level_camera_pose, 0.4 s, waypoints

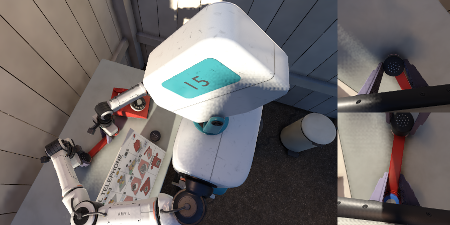R -341 1039 254, -21 95 -24, -75 0 66, 31. L -437 1016 147, 0 100 0, -52 0 85, 57. Base. Camera 1058, -1 93 36, 100 1 0
R415760314479595476425500566031 L391754287500600500448500585057 B500500500

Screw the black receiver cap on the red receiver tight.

R415760314479595476425500566000 L391754287500600500483500599054
